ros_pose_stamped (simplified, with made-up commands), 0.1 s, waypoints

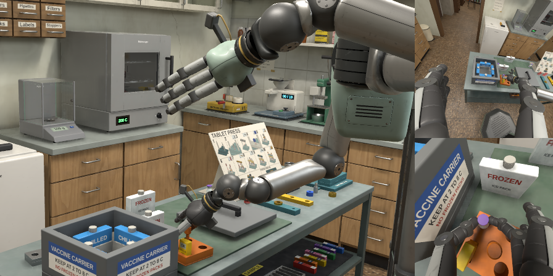R 554 -63 76, 69 -3 -72, -4 -100 1, 15, tips 0 -18 144, 23 78 145, 0 14 146, -23 78 145. L 380 380 567, 73 -45 -52, -44 -89 14, 126, tips 0 76 145, 23 -74 147, 0 -74 147, -23 -74 147. Base. Camera 113 1327 678, 24 -95 -20, -97 -25 5
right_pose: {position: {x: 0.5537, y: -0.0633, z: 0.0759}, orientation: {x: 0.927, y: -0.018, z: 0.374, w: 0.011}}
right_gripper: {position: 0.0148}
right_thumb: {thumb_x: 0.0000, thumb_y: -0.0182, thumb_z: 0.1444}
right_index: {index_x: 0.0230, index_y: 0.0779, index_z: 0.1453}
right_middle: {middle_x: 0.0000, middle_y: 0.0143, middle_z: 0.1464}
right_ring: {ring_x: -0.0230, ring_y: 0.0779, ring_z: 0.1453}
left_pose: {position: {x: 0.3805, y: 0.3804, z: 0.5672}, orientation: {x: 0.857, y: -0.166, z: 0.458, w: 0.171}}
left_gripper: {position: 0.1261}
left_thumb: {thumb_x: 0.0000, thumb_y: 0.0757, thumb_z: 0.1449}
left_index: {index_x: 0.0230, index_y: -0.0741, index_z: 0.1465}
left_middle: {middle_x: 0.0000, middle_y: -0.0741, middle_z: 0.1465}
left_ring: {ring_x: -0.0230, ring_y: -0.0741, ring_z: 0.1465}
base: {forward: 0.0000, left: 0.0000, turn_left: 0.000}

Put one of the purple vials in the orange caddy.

right_pose: {position: {x: 0.5541, y: -0.0637, z: 0.0722}, orientation: {x: 0.927, y: -0.018, z: 0.374, w: 0.011}}
right_gripper: {position: 0.0007}
right_thumb: {thumb_x: 0.0000, thumb_y: -0.0089, thumb_z: 0.1408}
right_index: {index_x: 0.0230, index_y: 0.0776, index_z: 0.1455}
right_middle: {middle_x: 0.0000, middle_y: 0.0005, middle_z: 0.1407}
right_ring: {ring_x: -0.0230, ring_y: 0.0776, ring_z: 0.1455}
left_pose: {position: {x: 0.3803, y: 0.3795, z: 0.5675}, orientation: {x: 0.856, y: -0.167, z: 0.458, w: 0.171}}
